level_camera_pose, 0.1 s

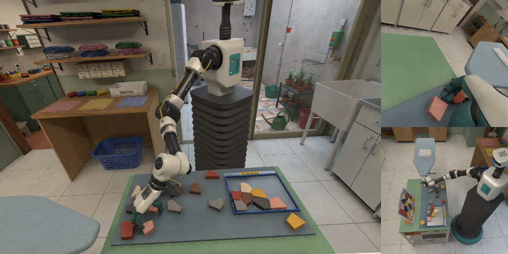R -183 606 392, 1 100 1, -83 1 -56, 57, tips 15 11 124, 23 83 125, 7 82 125, -10 40 66, -21 39 60. Base. Camera 674, -3 49 87, 100 6 0
R454651348501600501417501444057t500500500i500500500m500500500r500500500l500500500 B500500500

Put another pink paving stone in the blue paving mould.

R450653347500600500419500442057
